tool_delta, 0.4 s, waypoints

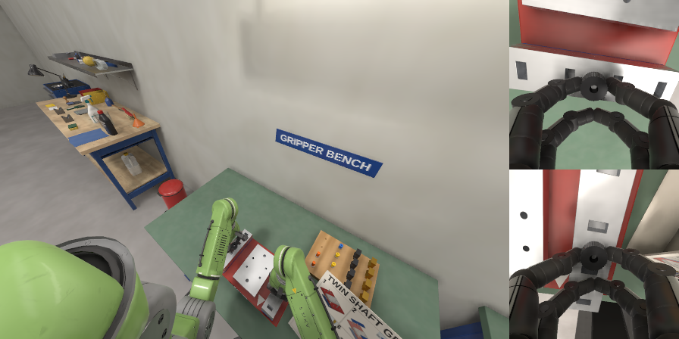R 98 757 198, 0 100 0, 90 0 -44, 21, tips 18 -18 145, 18 18 146, -18 5 141, -18 -5 141. L -107 756 375, 0 100 -1, -51 -1 -86, 20, tips 19 18 146, 18 -19 146, -18 -5 141, -18 5 141. Base. Camera 896, 0 64 77, 100 0 0

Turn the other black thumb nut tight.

R507486500501500606485t500526488i500461479m500477486r500524486 L507486499500500605485t499478490i500531485m500515492r500485492 B500500500
